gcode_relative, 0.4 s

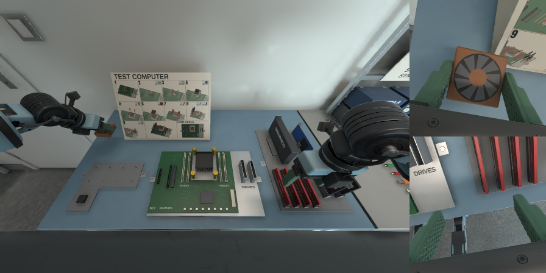R 326 -271 158, 0 0 -100, 1 -100 0, 84. L 574 425 105, 48 -3 -88, -5 -100 1, 59. Base. Head 0 50. Camera 180 0 526, 64 0 -77, 0 -100 0

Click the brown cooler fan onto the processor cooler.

T2 G91 G1 X-36.4 Y-83.3 Z10.0 A-0.2 B0.1 C0.7 S48.9
